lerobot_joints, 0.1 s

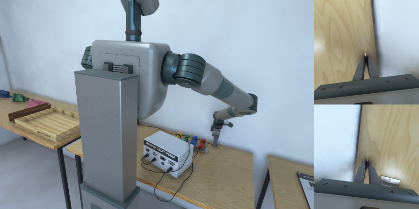R joints 62 35 -99 66 -112 49 -49, 693 -319 17, 20 0 -98, -98 -1 -20, 14. L joints 62 40 -100 65 -108 45 -53, 683 386 16, 20 1 -98, 98 2 20, 14. Torso joints 924. Base. Camera -581 -436 739, 84 42 -33, 46 -89 5
{"right_j1.pos": 61.7, "right_j2.pos": 35.0, "right_j3.pos": -99.4, "right_j4.pos": 65.6, "right_j5.pos": -111.6, "right_j6.pos": 48.6, "right_j7.pos": -49.2, "right_grip.pos": 11, "left_j1.pos": 61.5, "left_j2.pos": 40.2, "left_j3.pos": -100.2, "left_j4.pos": 64.8, "left_j5.pos": -108.2, "left_j6.pos": 45.4, "left_j7.pos": -53.4, "left_grip.pos": 11, "t1.pos": 924.4, "forward.pos": 0.0, "left.pos": 0.0, "turn_left.pos": 0.0}

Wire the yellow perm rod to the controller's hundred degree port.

{"right_j1.pos": 62.1, "right_j2.pos": 32.6, "right_j3.pos": -98.8, "right_j4.pos": 60.1, "right_j5.pos": -102.4, "right_j6.pos": 55.7, "right_j7.pos": -57.2, "right_grip.pos": 11, "left_j1.pos": 62.0, "left_j2.pos": 37.4, "left_j3.pos": -99.5, "left_j4.pos": 58.9, "left_j5.pos": -98.5, "left_j6.pos": 53.7, "left_j7.pos": -62.2, "left_grip.pos": 11, "t1.pos": 924.3, "forward.pos": 0.1, "left.pos": -0.1, "turn_left.pos": 0.0}
